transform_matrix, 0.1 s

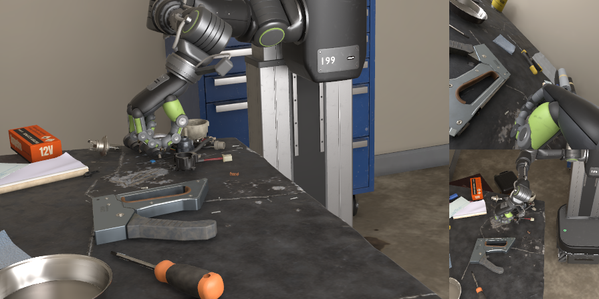R 462 -514 65, 0 0 -100, 0 -100 0, 0, tips 23 32 99, 23 45 99, 6 50 70, -12 46 63, -26 44 58. Camera 1653 -757 429, -91 28 -30, 31 95 -5
matrix: 1.000 0.003 -0.002 0.462 0.003 -1.000 -0.004 -0.514 -0.002 0.004 -1.000 0.065; gripper: 0.000; thumb: 0.023 0.032 0.099; index: 0.023 0.045 0.099; middle: 0.006 0.050 0.070; ring: -0.012 0.046 0.063; little: -0.026 0.044 0.058

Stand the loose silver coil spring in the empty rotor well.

matrix: 0.985 0.174 -0.002 0.464 0.174 -0.985 0.007 -0.523 -0.001 -0.007 -1.000 0.059; gripper: 0.006; thumb: 0.020 0.036 0.097; index: 0.022 0.065 0.098
